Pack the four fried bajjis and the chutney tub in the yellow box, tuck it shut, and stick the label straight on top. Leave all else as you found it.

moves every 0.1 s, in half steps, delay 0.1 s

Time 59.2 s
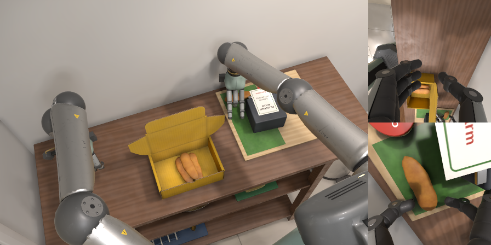C559 R531797455500599489505489401049t500466630i523601631m500533632r477602629e566709394 L417745368508600503466499594031t500525645i523477646m500477646r477477646e446665297

R503450494
R504428496e511446507
R503420494e508442503
R504426496e502454496
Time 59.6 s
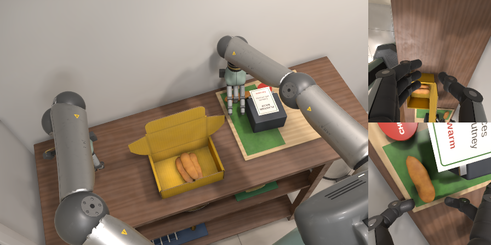C559 R531788455500599489505489401049t500466630i523601631m500533632r477602629e568702396 L417745368508600503466499594031t500525645i523477646m500477646r477477646e446665297

R503448492498500500500e502464498
R503474492e504476500
hold
hold
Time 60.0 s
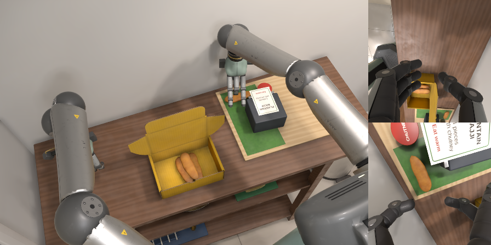C559 R531776455500599489505489401049t500466630i523601631m500533632r477602629e570692396 L417745368508600504466499594031t500525645i523477646m500477646r477477646e446665297

hold
R503498494
hold
R505510493500498500500t500496505m500504505
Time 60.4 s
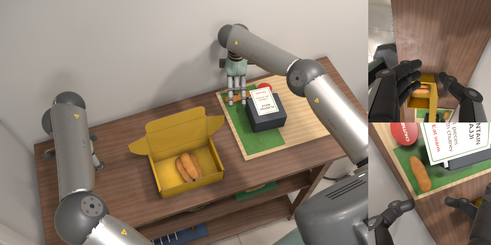C559 R531776455500599489505489401049t500466630i523601631m500533632r477602629e570692396 L417745368508600503466499594031t500525645i523477646m500477646r477477646e446665297

R507532487500492498500t500493510m500507510
R507552485500490498500t500493510m500507509
R503562492
R504562496t500498503m500501502
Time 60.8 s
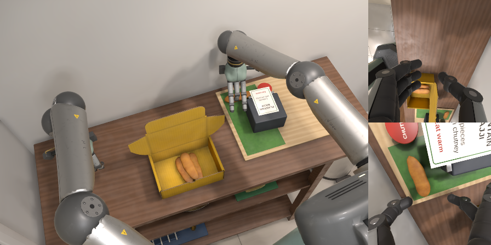C559 R531784453502599488510488401064t500459639i523601631m500541641r477602629e571694397 L417745368508600504466499594031t500525645i523477646m500477646r477477646e446665297

R504548496t500498501
R503534494t500500499
R503528492502500502500t500501499
R507520485t500501499
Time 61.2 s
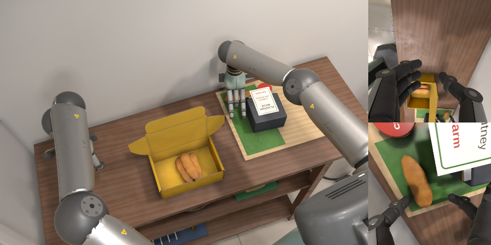C559 R531795453502599488510488401067t500456641i523601631m500541642r477602629e570702396 L417745368508600503466499594031t500525645i523477646m500477646r477477646e446665297

R510510477
R506498479
R505496486
hold
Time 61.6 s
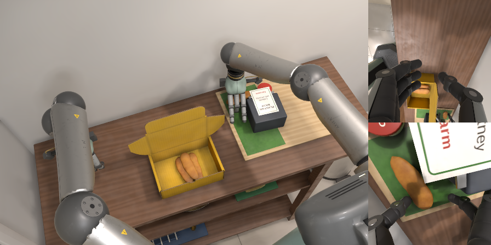C559 R531797450501599489510489401066t500457641i523601631m500541643r477602629e575700399 L417745368508600504466499594031t500525645i523477646m500477646r477477646e446664297

R504498496
hold
R502502500t500504495m500496495
R501508506t500505493m500495493
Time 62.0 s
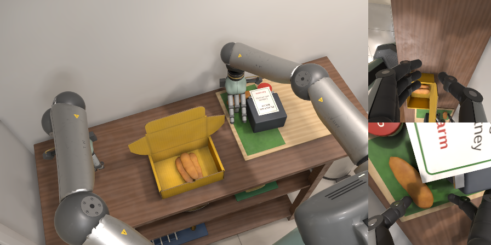C559 R531797450501599489510489401065t500458641i523601631m500541642r477602629e575700399 L417745368508600503466499594031t500525645i523477646m500477646r477477646e446665297

R501514510m500495494
R501520508t500503495m500496493e460552478
R502518504t500501498e468546481
Rt500499499e485528487
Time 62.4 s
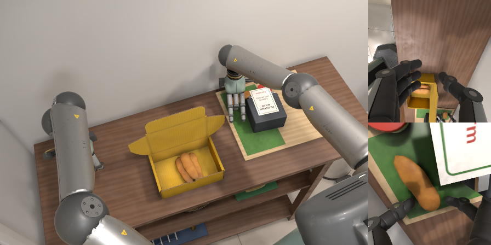C559 R531799453501599489510489401050t500466632i523601631m500534634r477602629e570706396 L417745367508600504466499594031t500525645i523477646m500477646r477477646e446664297

R503510492498498500500t500499499m500500499
Rt500498504i500501499m500496499r500499500
Rt500501504i500499501m500493498r500497503
Rt500501500i500502498m500497499r500501499
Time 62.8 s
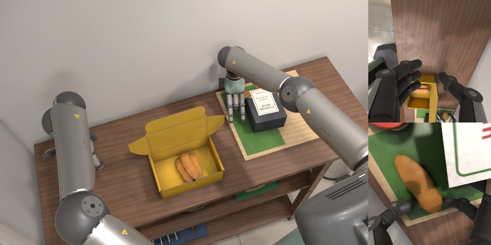C559 R531800454501599490510489401048t500466630i523601631m500531631r477601630e568708395 L417745368508600503466499594031t500525645i523477646m500477646r477477646e446665298

Rt500504498m500496499
R505506491t500504498m500495500
hold
Rt500504500m500495500
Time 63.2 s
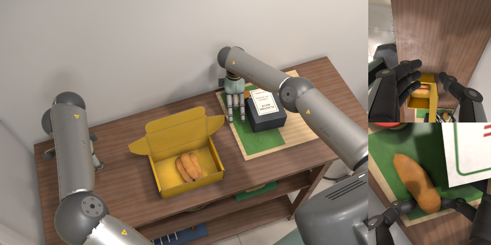C559 R531801453501599489511489401039t500468629i523600631m500526630r477600631e568709395 L417745368508600503466499594031t500525645i523477646m500477646r477477646e446665298

Rt500506500m500495500
Rt500502500m500499500
Rt500503499i500501499m500496498r500501499
Ri500498501m500495497r500499501
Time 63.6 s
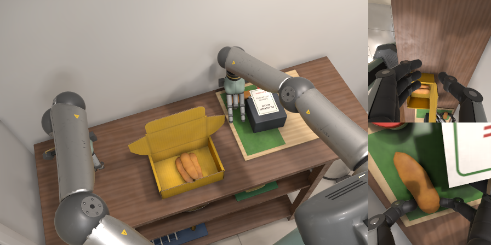C559 R531801453501599489511489401036t500471629i523600631m500524631r477600631e568709395 L417745368508600504466499594031t500525645i523477646m500477646r477477646e446665297

Rt500504499i500497502m500494497r500497502
Ri500497502m500494498r500497502
Rr500497502
Ri500502499r500495504
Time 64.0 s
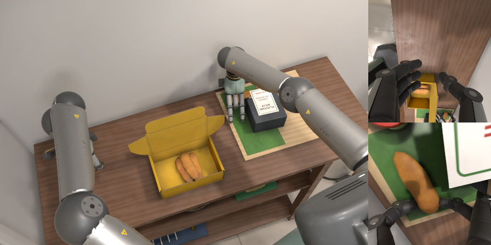C559 R531801453501599489511489401034t500471628i523593637m500523630r477596634e568709395 L417745368508600504466499594031t500525645i523477646m500477646r477477646e446665297

Ri500503498m500495499r500494504
hold
R499498490498504500500
R491496485498510500500r500498501
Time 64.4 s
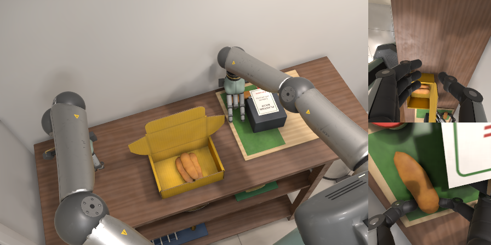C559 R531801453501599489510489401033t500471628i523595636m500522630r477590638e568709395 L417745368508600504466499594031t500525645i523477646m500477646r477477646e446665297

R480494480500514500500
R474496478500518500500t500505499i500499500m500494498r500498501
R474496478500518500500t500504499i500499501m500496499r500498502
R476498478500518500500r500499501
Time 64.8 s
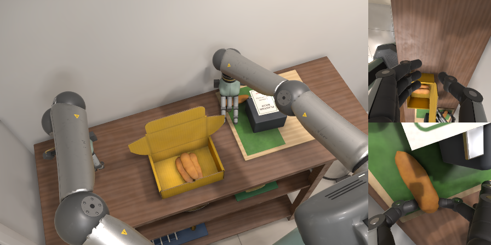C559 R525800450500599488499488401032t500472629i523594637m500522630r477589639e565710393 L417745368508600503466499594031t500525645i523477646m500477646r477477646e446665297

R482498482500514500500t500503499i500497502
Ri500499500
hold
Ri500499501
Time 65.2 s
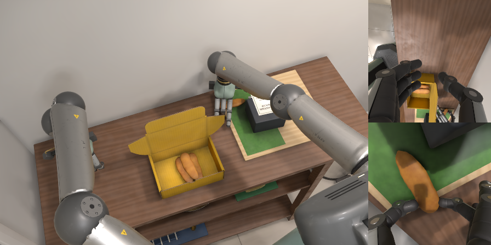C559 R521800448500599488491488401032t500472629i523592638m500522631r477588640e562711391 L417745368508600504466499594031t500525645i523477646m500477646r477477646e446665297

Ri500496502
Rt500501499i500497502m500498499
R503496494t500499500i500501499m500499500
R503494494i500503498m500501500
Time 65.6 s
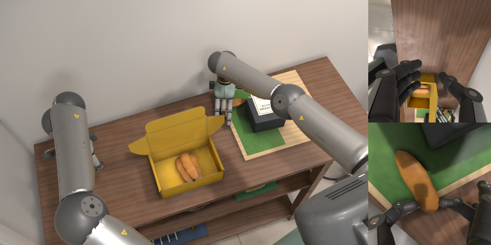C559 R521800448500599488492488401033t500472629i523589639m500523631r477588640e562711391 L417745368508600504466499594031t500525645i523477646m500477646r477477646e446665297

R506494495t500499500
R506494495t500499500m500502500
Rt500498500
R508486495502496500500t500495500i500503498m500506500r500503498
